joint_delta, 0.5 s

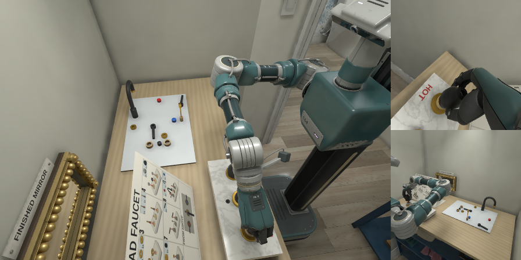R joints 100 -2 -94 87 107 -50 -10, 392 291 130, -1 0 -100, -12 99 1, 41, tips 15 18 124, 24 75 126, 6 73 125, -10 43 56, -22 42 51. Torso joints 583. Base. Camera 566 456 717, -7 -67 -74, -99 12 -2

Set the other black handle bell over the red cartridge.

R462499505501459497503485t502509499i499496499m500496499r500499501l501500500 B500500500
